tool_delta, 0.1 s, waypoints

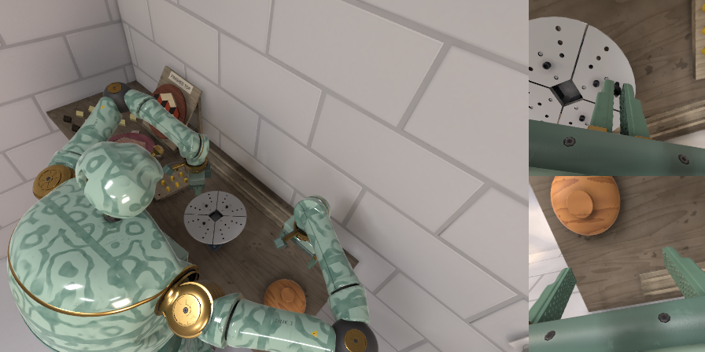R 180 800 411, 0 100 0, -72 0 69, 99. L -144 815 633, -1 100 1, -19 -1 98, 9. Base. Camera 992, 8 75 66, 99 -10 0

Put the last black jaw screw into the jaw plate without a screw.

R500501499500500500500 L452437480501500435491 B500499500
